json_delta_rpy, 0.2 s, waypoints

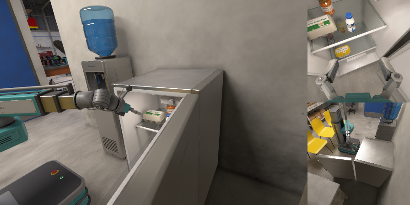R 463 -581 737, 76 -28 -59, -34 -94 0, 70. Camera -59 -1059 1036, 77 54 -34, 55 -83 -10

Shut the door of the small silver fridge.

{"arm": {"position": {"x": 0.0, "y": 0.0, "z": 24.8}, "rotation": {"roll": 0.4, "pitch": 1.1, "yaw": 0.0}}}
